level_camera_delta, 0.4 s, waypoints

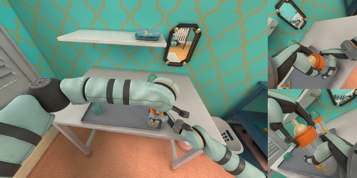R 95 407 269, -98 17 9, 10 1 100, 34, tips 14 14 103, 19 60 104, 5 60 104. L 120 349 264, 0 100 0, -33 0 -94, 52, tips 13 -8 105, 18 -72 105, 3 -73 105. Camera 487, 1 66 75, 100 -2 0

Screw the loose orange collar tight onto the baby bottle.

R500500500500500500485t503536489i497477493m499486494 L499501499500558500485t504456485i499531493m501518497
